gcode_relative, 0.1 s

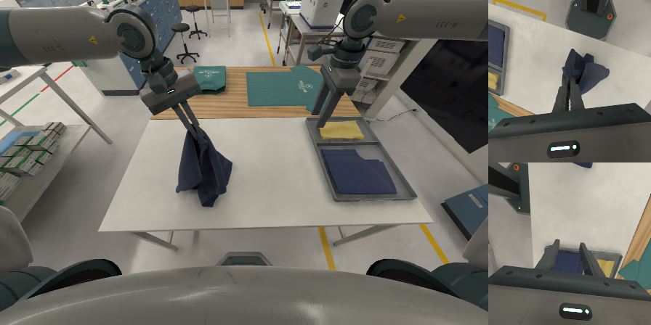R 559 -244 1182, 0 0 -100, 100 -1 0, 51. L 490 142 1176, -2 -22 -97, -49 85 -18, 5. Base. Head 0 54. Camera 129 0 1534, 58 0 -82, 0 -100 0

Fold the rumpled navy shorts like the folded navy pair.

T1 G91 G1 X-0.1 Y0.4 Z0.1
T2 G91 G1 X6.7 Y-1.0 Z12.0 A-1.6 B1.1 C4.0 S0.0
